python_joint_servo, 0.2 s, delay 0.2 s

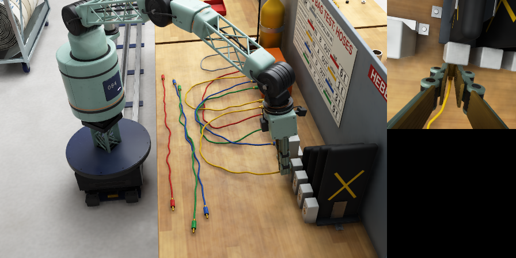R joints 14 65 42 2 62 -51, 1129 -268 860, 18 -1 -98, 57 -81 11, 13. Torso joints 33. Base. Camera 1417 -1263 1895, -41 64 -65, 86 51 -4
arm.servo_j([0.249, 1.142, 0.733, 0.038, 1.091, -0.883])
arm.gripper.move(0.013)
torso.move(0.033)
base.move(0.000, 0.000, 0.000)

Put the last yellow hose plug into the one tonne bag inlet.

arm.servo_j([0.250, 1.141, 0.734, 0.048, 1.094, -0.896])
arm.gripper.move(0.027)
